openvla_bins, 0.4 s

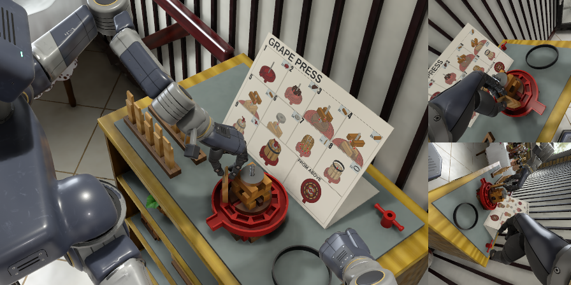R 253 227 1009, 46 29 84, -59 -60 54, 29, tips 15 16 125, 15 77 125, 6 43 74, -10 41 66, -21 39 60. L 32 65 1244, 0 69 73, -99 9 -8, 9, tips 14 -31 125, 26 -54 126, 4 -56 125, -10 -43 56, -22 -42 51. Base. Camera 1143, 0 -66 -75

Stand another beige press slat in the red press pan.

128 128 128 128 128 128 77 128 128 128 128 128 128 128 128 128 128 128 128 128 128 128 104 99 126 129 120 119 89 129 134 127 126 116 127 129 118 128 128 130 133 128 130 133 128 128 128
